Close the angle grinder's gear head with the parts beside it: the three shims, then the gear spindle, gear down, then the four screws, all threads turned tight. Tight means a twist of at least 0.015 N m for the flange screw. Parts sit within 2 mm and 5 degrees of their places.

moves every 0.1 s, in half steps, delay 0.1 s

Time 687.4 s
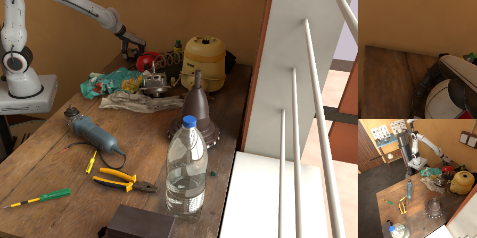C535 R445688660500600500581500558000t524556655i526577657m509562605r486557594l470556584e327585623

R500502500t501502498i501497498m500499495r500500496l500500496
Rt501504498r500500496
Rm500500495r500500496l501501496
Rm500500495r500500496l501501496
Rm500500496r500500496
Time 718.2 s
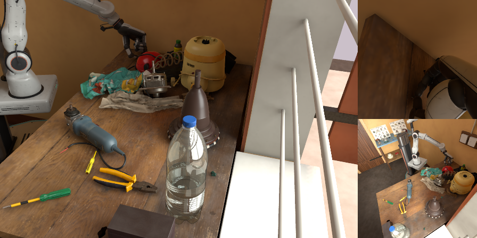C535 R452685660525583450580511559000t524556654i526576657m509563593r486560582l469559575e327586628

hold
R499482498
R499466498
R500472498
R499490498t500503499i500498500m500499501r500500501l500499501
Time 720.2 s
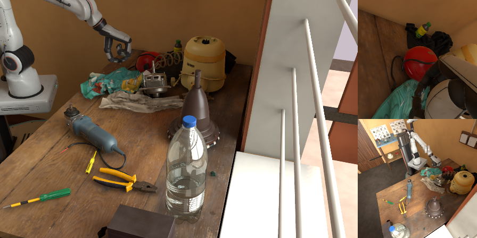C535 R434667602504599489591501542000t525555655i527576657m510563592r486560582l470559575e308584621

R462486374506518508500
R461486376494516507500
R462488382482516508500
R460488380472516508500
R462486382467514509500
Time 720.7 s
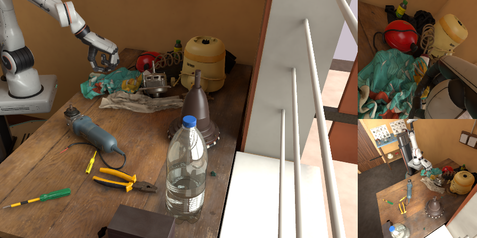C535 R424663569498599488596505527000t525555655i527576657m510563592r486560582l470559575e310584620

R462486382467516509500
R464488383467516511500
R462488380467516511500
R464486381467514511500
R464490383466514513500
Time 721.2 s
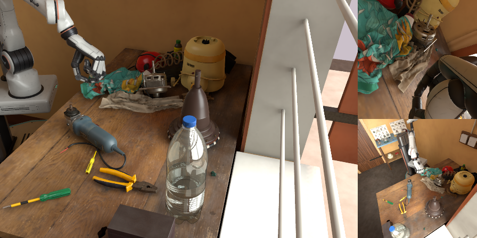C535 R413659535487592462598518510000t525555655i527576657m510563592r486560582l470559575e313584618

R467502396471514512500
R473518412475512511500
R484534447484506507500
R494544482
R498530500
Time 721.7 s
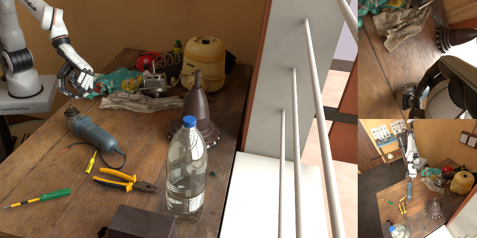C535 R406663512476582448596526496000t525555655i527576657m510563592r486560582l470559575e317584613

hold
hold
R500498500498500500500i500498499m500500501
Rt500503498m500500502r500500501l500499501
R500504500m499500503r500499502l500499502
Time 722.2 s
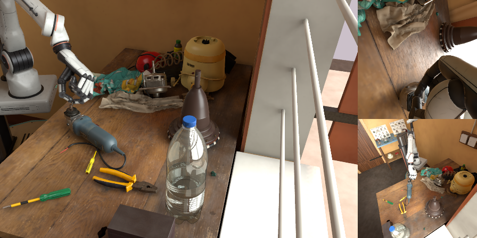C535 R406666512476581446596526496000t525555655i527576657m510563592r486560582l470559575e317584614

R500512498m499500503r500499503
R499514496l501499502
hold
hold
R500498502
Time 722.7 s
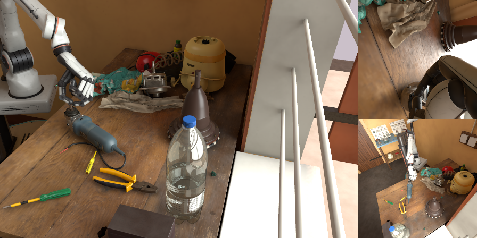C535 R406668511476581446596526496000t524555654i526576657m509562595r486559585l470557578e318584613

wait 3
R500500502
hold
hold
R500498502
hold
hold
R500500500
R500502502
R500502502
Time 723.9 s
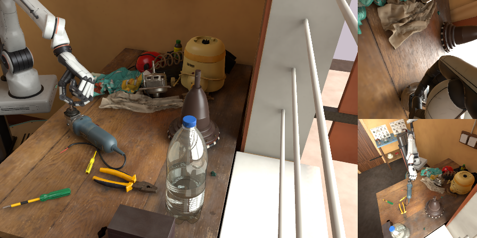C535 R406668512476581446596526496000t524555654i526576657m509562595r486559585l470557578e318584613

R500502500
R500502500
hold
R500502502
hold
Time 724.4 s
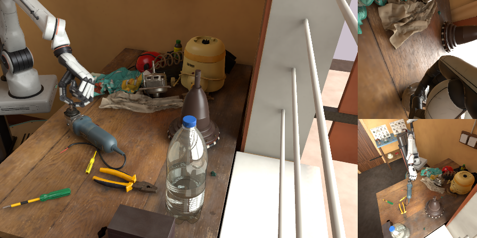C535 R406669512476581446596526496000t524555654i526576657m509562595r486559585l470557578e318584613

R500502500
R498502500
R498504501
R500502502
R500502502
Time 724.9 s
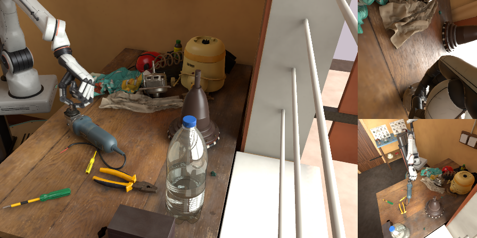C535 R406670512476581446597526496000t524555654i526576657m509562595r486559585l470557578e318584613

R500502500
R500502500
R500502502t500502499m500500501
R500498502
hold
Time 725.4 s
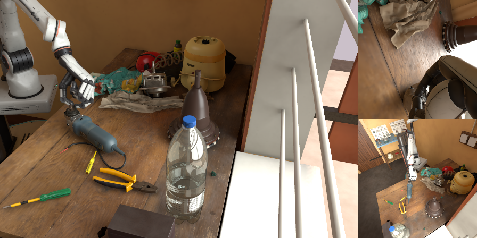C535 R406671512476581446596526496000t524555654i526576657m509562596r486559585l470557578e318584613

R498498500
hold
hold
hold
hold
hold
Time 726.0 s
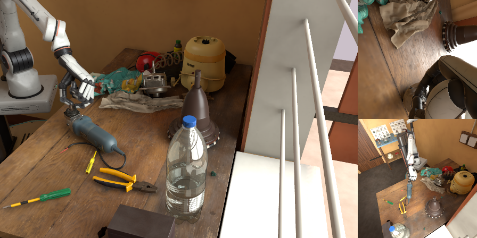C535 R406671512476581446596526496000t524555654i526576657m509562596r486559585l470557578e318584613

hold
R500500502503500497500
R498500500511498490500
R496498499514498485500
R496498499514498483500
R496498499517496481500
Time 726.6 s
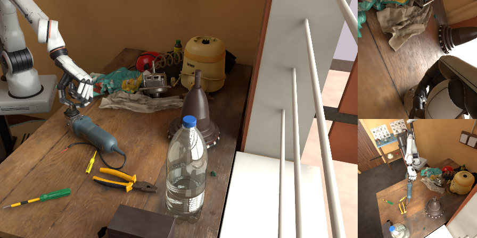C535 R406671512485587453599517499000t524555654i526576657m509562596r486559585l470557578e317584613

R497500497517496481500t501503499i500496498
R497500497514498483500m500500499r499501499l500501499
R496500499514498483500t501504499i501496498m500500498r499501498l500501498
R496500499511498486500m500501497r500501497l500501498
Rl501501498
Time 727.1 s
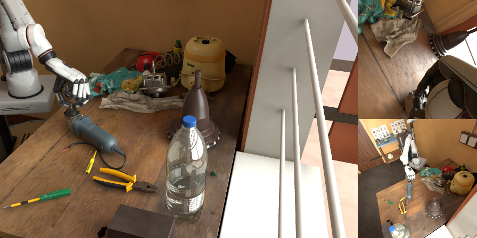C535 R406671512501594465600501504000t524556655i527576657m509563594r486559584l469558576e317584611

R500500500502500499500t501504498m500501498r500501498
hold
R500500500
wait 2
Rt500502499i500498499
Rt500501500i500499500
Rt500499500i500501500
Rt500498500i500502500
Rt500497500i500503500
Rt500497500i500503500
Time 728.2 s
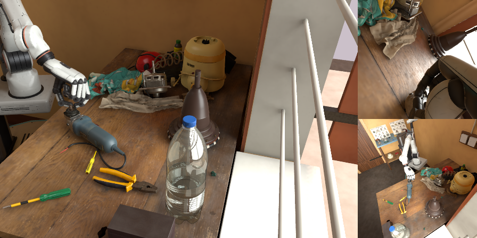C535 R406671512501594466600500504000t524554655i527577657m509564592r486560582l470559575e317585610

Ri499503500m500500501r500500501l500500501
Rt501500500m500499506r500499503l500499502
Rm500500504l501496505
Rm500498506r500497506l501497505
R500496502m500498506r500497505l500499503
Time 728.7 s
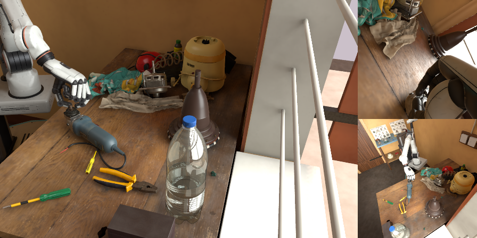C535 R406672512501594466600500504000t525552655i526581657m509563596r486559585l470556578e317585610

R500492502m500498506r500498505l500500503
Rm500500503r500500503
Rm500501503r500500503l501500503
hold
Rm500501502r500501502l500500502
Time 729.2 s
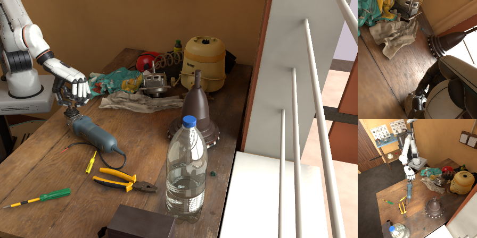C535 R406671512501594466600500504000t525553655i526581657m509561603r486556592l470555583e317585610

Rm500501502l500500501
R502496500500498498500
R505490503504494493500
R509490504507492489500
R510494502509494490500
